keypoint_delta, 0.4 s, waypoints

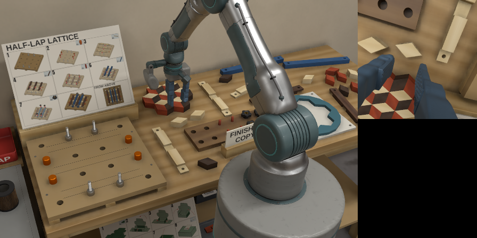R -2 969 1383, -1 100 -2, -91 -2 -41, 39. Base. Camera 1077, 1 60 80, 100 -2 0

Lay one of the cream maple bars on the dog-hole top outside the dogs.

R605504599504500503503502505
